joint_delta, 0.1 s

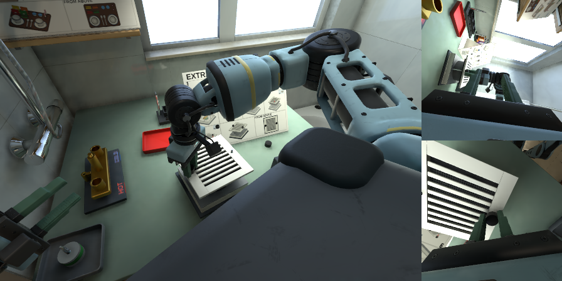R joints 112 49 -111 117 -89 76 42, 393 -223 125, 0 -1 -100, -43 90 0, 26. L joints 63 54 -74 124 -102 -1 -104, 422 40 231, 40 -92 1, 0 1 100, 45. Torso joints 507. Base. Head -39 43. Camera 91 -53 557, 57 -46 -69, -63 -78 0

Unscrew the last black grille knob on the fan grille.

R500493500494505494225474 L523505473498498484510500 B500500500
